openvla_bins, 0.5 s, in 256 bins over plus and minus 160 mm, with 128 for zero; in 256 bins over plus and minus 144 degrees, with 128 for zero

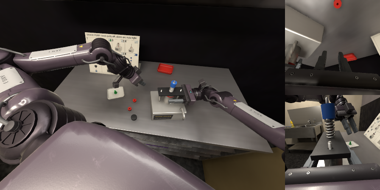R 146 2 555, -100 4 1, -3 -81 59, 64. L -4 -78 598, 49 24 84, -52 -69 50, 30. Base. Camera 607, 0 -59 -81

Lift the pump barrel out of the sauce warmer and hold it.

128 128 128 128 128 128 69 128 128 128 128 128 128 70 128 128 128
